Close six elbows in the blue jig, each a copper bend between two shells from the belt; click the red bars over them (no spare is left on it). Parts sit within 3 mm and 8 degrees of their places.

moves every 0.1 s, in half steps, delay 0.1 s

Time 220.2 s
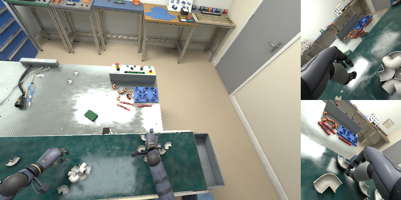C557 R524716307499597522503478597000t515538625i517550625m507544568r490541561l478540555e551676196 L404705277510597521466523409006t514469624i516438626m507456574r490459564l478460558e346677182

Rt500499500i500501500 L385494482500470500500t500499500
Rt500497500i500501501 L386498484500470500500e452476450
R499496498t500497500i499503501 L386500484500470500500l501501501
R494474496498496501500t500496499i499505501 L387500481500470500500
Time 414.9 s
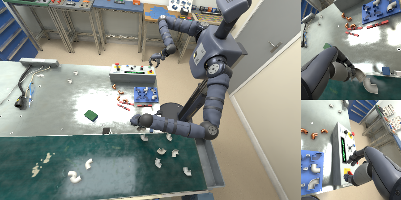C557 R534686459500600498411501545031t515524625i524570626m507570625r490540566l479540559e546625527 L509700328510598481553478418000t515461624i516447625m507456571r490459563l478461557e591645300

L497498631503522501500
L497500631503522501500
L497500631502522499500
L496500629502522499500
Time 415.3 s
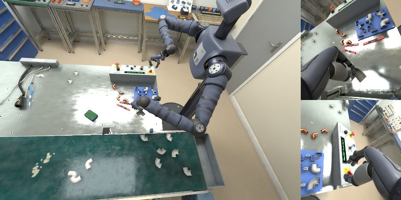C557 R534686459500600498411501545031t515524625i524570626m507570625r490540566l479540559e546625527 L508700357507598481538480410000t515461624i516447625m507456571r490459563l478461557e581654308

L496500629504522500500
L496500629504522500500
L498498628502522499500
L496498629502522499500
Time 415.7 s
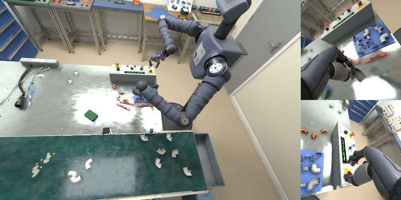C557 R534686459500600498411501545031t515524625i524570626m507570625r490540566l479540559e546625527 L507700386504598482522482404000t515461624i516447625m507456571r490459563l478461557e568661323

L496502629502522499500
L498508628503522501500t501497499m500500499r500500499l501500499
L498518624503522501500
L497546611502522499500
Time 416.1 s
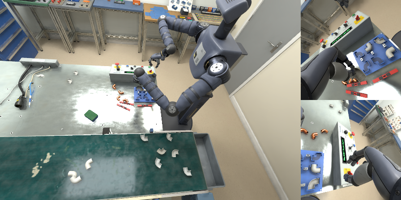C557 R534686459500600498411501545031t515524625i524570626m507570625r490540566l479540559e546625527 L506701414502598483505483402000t515461624i516447625m507456571r490459563l479461557e556665343

L497578594502520499500
L499602572503520501500
L498612555503522501500
L499608541504520500500
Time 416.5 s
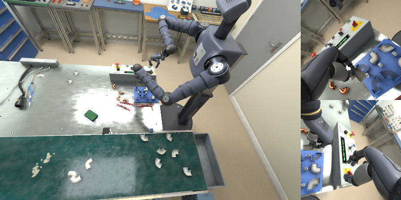C557 R534686459500600498411501545031t515524625i524570626m507570625r490540566l479540559e546625527 L505716436500599483489483402000t515461624i516447625m507456570r490459562l479461556e552668362

L500594532503516501500
L500566522501512502500
L499538513
L500518504502502499500
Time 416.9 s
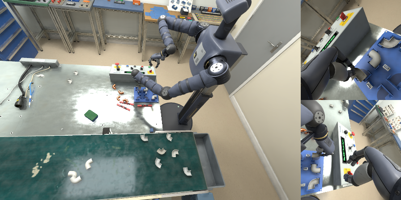C557 R534686459500600498411501545031t515524625i524570626m507570625r490540566l479540559e546625527 L505736444498599484476485404000t515461624i516447625m507456570r490459562l479461556e553671376

hold
hold
L500500500501500502500
hold
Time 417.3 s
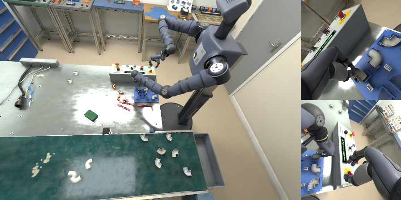C557 R534686459500600498411501545031t515524625i524570626m507570625r490540566l479540559e546625527 L505738444498599485475485404000t515461624i516447625m507456570r490459562l479461556e553671378

L502502499t500497499i500503499
L501514502499496498500t501496499i501504499
L499526503499494498500m500500499r500500499l500500499
L501528502499496498500
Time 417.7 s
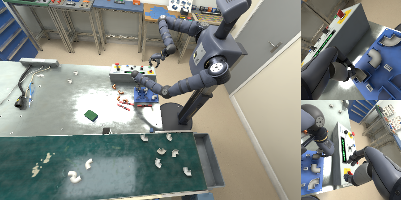C557 R534686459500600498411501545031t515524625i524570626m507570625r490540566l479540559e546625527 L505740444498599485476485404000t515461624i516447626m507456570r490459562l479461556e553671378

L500526500t500496499m500500499l500499499
L500520500
L500514500
L500510500
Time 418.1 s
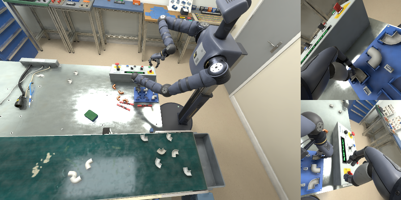C557 R534686459501600498411501545031t515524625i524570626m507570625r490540566l479540559e546625527 L505746445500599485477485404000t515460624i517447626m507456569r490459561l479460555e554672381

L500508500t500497499i500503499
L500504500t500499500i500501500
Lt500501500i500499500
Lt500502500i500498500
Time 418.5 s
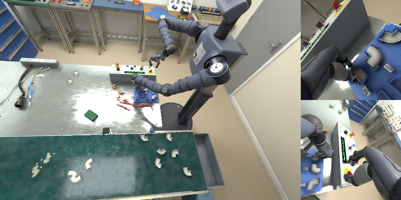C557 R534686459500600498411501545031t515524625i524570626m507570625r490540566l479540559e546625527 L505747445500599485478485404000t515461624i517447626m507456569r490459561l479460555e554672382

Lt500503500i500496500
Lt500504500i500495500
Lt500504500i499494500m500500502r500500502l500500502
Lm500500504l500501503
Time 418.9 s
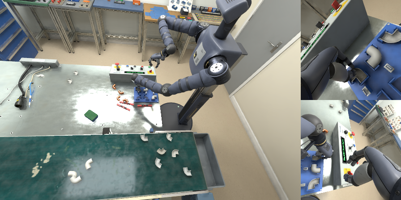C557 R534686459501600498411501545031t515524625i524570626m507570625r490540566l479540559e546625527 L505747445500599485478485404000t515464625i517443626m507456569r490459561l479460555e554672382

Lm500500502r500500502
Lm500500502r500500502l500501502
L500494500m500500502r500500502
L500470500r500500502l501500501
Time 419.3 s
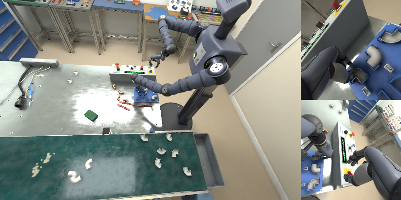C557 R534686459500600498411501545031t515524625i524570626m507570625r490540566l479540559e546625527 L505747445500599485478485404004t515467624i516439626m507456572r490459564l478461558e554672382

L500440500
L499406498e484484455
L500380500
L500370500
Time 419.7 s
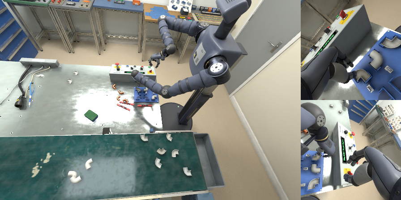C557 R534686459501600498411501545031t515524625i524570626m507570625r490540566l479540559e546625527 L505735445499599485478485404004t515467624i516439626m507456574r490459566l479461559e552670376

L499370498502498499500
L496372489506494500500
L488374475512488497500
L481378458520482496500
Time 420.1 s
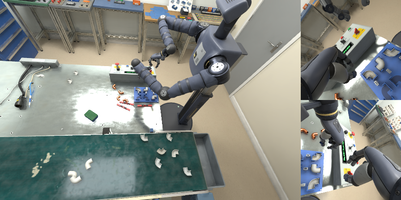C557 R534686459501600498411501545031t515524625i524570626m507570625r490540566l479540559e546625527 L504706444499599487480487403004t515467624i516439626m507456574r490459566l479461559e547664368

L477382442525480497500
L478392425526478494500
L482404412525478492500
L486424396522478491500
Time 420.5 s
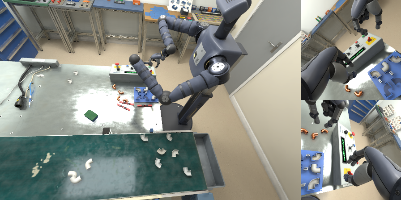C557 R534686459501600498411501545031t515524625i524570626m507570625r490540566l479540559e546625527 L500680432502600504494505400004t515467624i516439626m507456574r490459566l479461559e547660355

L491442381522478491500e538494412
L493462371522478489500
L494476367522478489500
R500500500 L496484368521478487500
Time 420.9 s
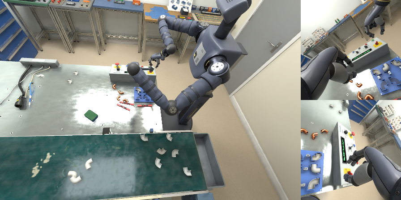C557 R534686459500600498411501545031t515524625i524570626m507570625r490540566l479540559e546625527 L498666408506597522512521403004t515467624i516439626m507456574r490459566l479461559e555659336

L496486368518478486500
L499486369517478484500
L501488368515478483500
L503490367511476480500
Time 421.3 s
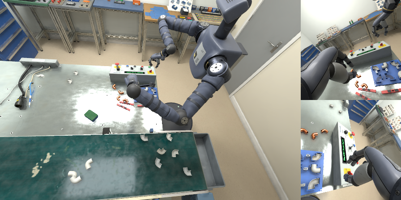C557 R534686459501600498411501545031t515524625i524570626m507570625r490540566l479540559e546625527 L498662379510592538531534411004t515467624i516439626m507456574r490459566l479461559e567658322

L505490369511476478500
L510492369509476479500
L512494370504474479500
L517498370501472476500
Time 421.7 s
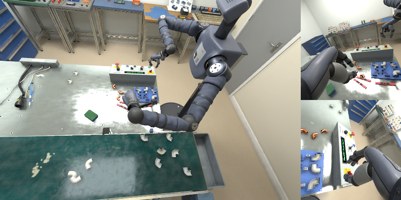C557 R534686459500600498411501545031t515524625i524570626m507570625r490540566l479540559e546625527 L499660349515586549552535422004t515467624i516439626m507456574r490459566l479461559e575654312

L522500373497472475500
L526502373492468475500e533456463
L532506375487466473500e535454464
L541510378482462473500e542458466
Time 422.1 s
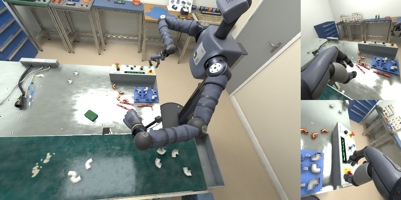C557 R534686459501600498411501545031t515524625i524570626m507570625r490540566l479540559e546625527 L504659321519583552574523437004t515467624i516439626m507456574r490459566l479461559e582645304

L548514384476460473500e553456466
L555520390470456473500
L558522399466454475500
L545516430472466483500e569440474
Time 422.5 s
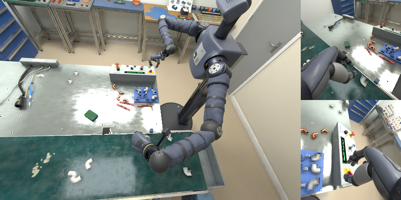C557 R534686459501600498411501545031t515524625i524570626m507570625r490540566l479540559e546625527 L515663294522587544592496462004t515467624i516439626m507456574r490459566l479461559e594635297

L527508465482480492500e547446483
L516508481488486496500
L513508484490488496500
L513508484490490496500
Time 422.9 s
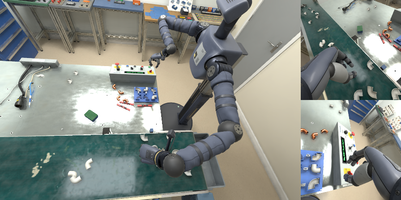C557 R534686459500600498411501545031t515524625i524570626m507570625r490540566l479540559e546625527 L522666283522592534597484483004t515467624i516439626m507456574r490459566l479461559e606624292

L516508481490488496500
L520508479490488496500
L520508479490488496500
L520512479488486496500
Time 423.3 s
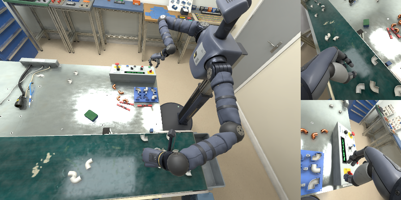C557 R534686459501600498411501545031t515524625i524570626m507570625r490540566l479540559e546625527 L525668279522593529598479493004t515467624i516439626m507456574r490459566l479461559e610628293

L536540471476474494500
L552574458464458491500
L552600468465458495500
L537614489473470498500
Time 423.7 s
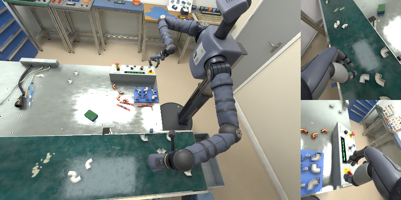C557 R534686459501600498411501545031t515524625i524570626m507570625r490540566l479540559e546625527 L533677271521596517595476517004t515467624i516439626m507456574r490459566l479461559e618640295

L516614502486484497500
L501602504
L498574501498500501500e503516507
L500546500
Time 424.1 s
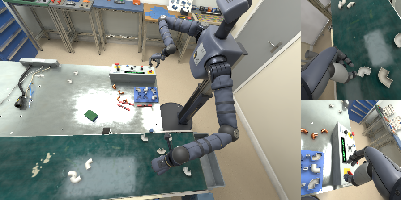C557 R534686459500600498411501545031t515524625i524570626m507570625r490540566l479540559e546625527 L538701269521597508591477534004t515467624i516439626m507456574r490459566l479461559e624651300

L503522501
hold
hold
hold
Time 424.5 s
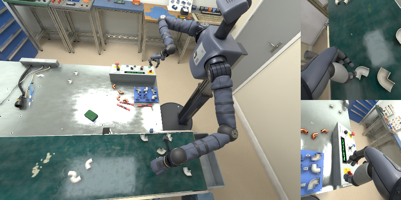C557 R534686459500600498411501545031t515524625i524570626m507570625r490540566l479540559e546625527 L538707269521598507591478534004t515467624i516439626m507456574r490459566l479461559e625652301

hold
hold
L495506504502506499500
L490514508502512499500
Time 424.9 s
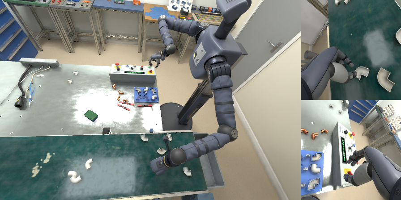C557 R534686459501600498411501545031t515524625i524570626m507570625r490540566l479540559e546625527 L538707269521598507591478534004t515467624i516439626m507456574r490459566l479461559e625652301

L491526506
L496538501
L500536500
L502524499
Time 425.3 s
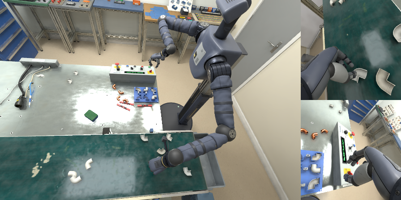C557 R534686459500600498411501545031t515524625i524570626m507570625r490540566l479540559e546625527 L536713270522597507593477529004t515467624i516439626m507456574r490459566l479461559e623654301

L501514502
L501510502t500496500i500505500
L500506500t500495500i500506500
L500504500t500495500i501506500
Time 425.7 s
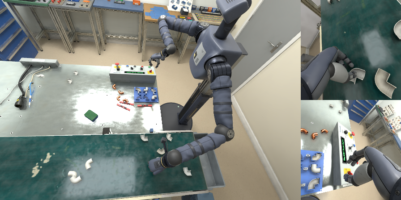C557 R534686459500600498411501545031t515524625i524570626m507570625r490540566l479540559e546625527 L537717270521597507593478529002t515466624i516440626m507456574r490459566l479461559e622655302

Lt500495500i501507499
Lt500495500
Lt500498499i500503499
L500496500t501496498i501505498m500500498r500500498l500500499
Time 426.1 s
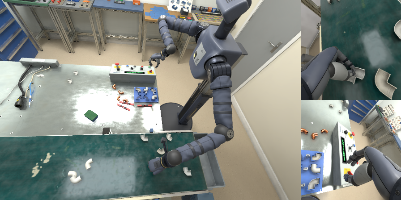C557 R534686459500600498411501545031t515524625i524570626m507570625r490540566l479540559e546625527 L536717270521597507593478529000t515461625i516447626m507456574r490459566l479461559e622655302

L497474503m500500497r500500497l500500498
L491446510500502500500t501494499i501506499m500500497l500500497
L476426538498502501500m500500497r500500497
L459418568499502503500
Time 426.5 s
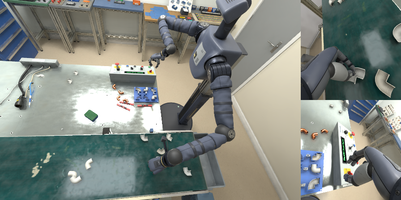C557 R534686459501600498411501545031t515524625i524570626m507570625r490540566l479540559e546625527 L536712271521597507593478528000t515461624i517447626m507456571r490459563l479461557e622653301

L448428590500504504500
L445448604500504504500m500500499r500499499l500499499
L445464610499504503500e461480490
L445474615499506503500
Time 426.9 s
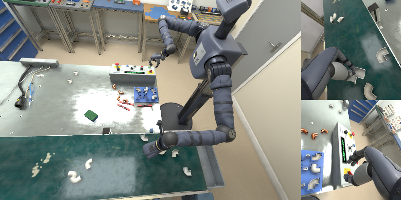C557 R534686459500600498411501545031t515524625i524570626m507570625r490540566l479540559e546625527 L525697290519598505594481527000t515461625i517448626m507456569r490459561l479460556e619650299

L448482616500506504500
L449486620501508504500
L452488623501512504500
L457488623500514504500
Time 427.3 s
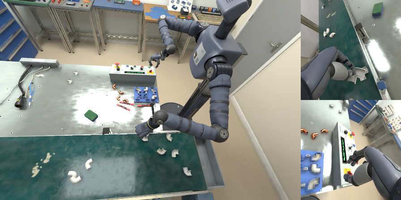C557 R534686459500600498411501545031t515524625i524570626m507570625r490540566l479540559e546625527 L513692316517598503596483522000t515461625i517448626m507456568r490459561l478460555e606649299

L459492624500514504500
L463496627501518504500
L469498627501520502500
L474500627499522503500
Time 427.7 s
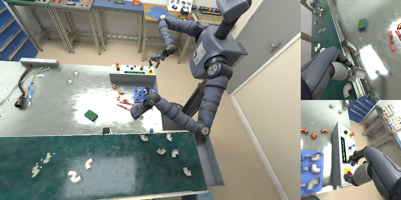C557 R534686459500600498411501545031t515524625i524570626m507570625r490540566l479540559e546625527 L504691343515599501598485511000t515461625i517448626m507456568r490459561l478460555e590659309

L478502627499524503500
L481506629501526502500
L485510629500528500500
L490516629500530500500
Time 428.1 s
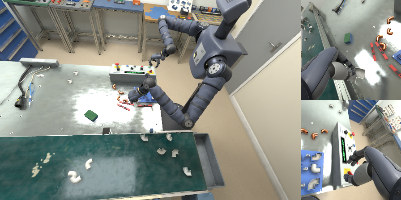C557 R534686459500600498411501545031t515524625i524570626m507570625r490540566l479540559e546625527 L498691372513599498599487493000t515461625i517448626m507456568r490459561l478460555e575667323

L494534623501532502500
L500556612501532502500
L506580595502532499500
L510598578502534499500
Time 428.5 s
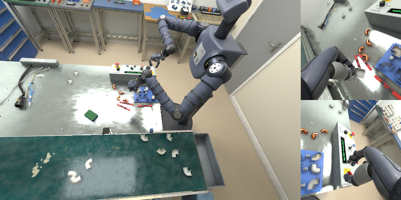C557 R534686459500600498411501545031t515524625i524570626m507570625r490540566l479540559e546625527 L497699399512599494594486469000t515461625i517448626m507456568r490459561l478460555e566672338

L515612563502534499500
L518616551503532501500
L518608540503530501500
L515594533503526501500
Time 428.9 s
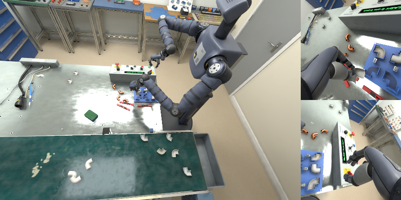C557 R534686459500600498411501545031t515524625i524570626m507570625r490540566l479540559e546625527 L499722414512599492583486446000t515461625i517448626m507456568r490459561l478460555e568678347

L511568522502518499500
L509540511502510499500
L504518505
hold
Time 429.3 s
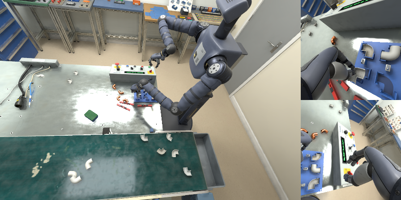C557 R534686459500600498411501545031t515524625i524570626m507570625r490540566l479540559e546625527 L502737420511599491574486434000t515461625i517448626m507456568r490459561l478460555e570681351

hold
hold
L497518499501508493500
L494534500503512486500
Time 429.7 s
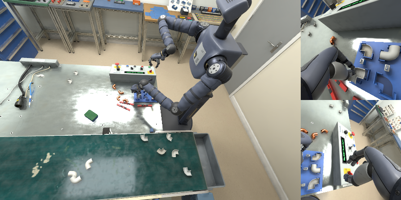C557 R534686459500600498411501545031t515524625i524570626m507570625r490540566l479540559e546625527 L502738420511599491573486434000t515461625i517448626m507456568r490459561l478460555e570681351

L494532500503508490500
L497524499
L502520499
L503514501500500500500
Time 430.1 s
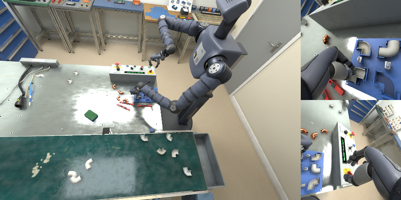C557 R534686459501600498411501545031t515524625i524570626m507570625r490540566l479540559e546625527 L501745420517598492569482430000t515461625i517448626m507456568r490459561l478460555e568681354

L500510500
L499508498t501495498i501503499
Lt500498500i500501500
Lt500501500i500499500
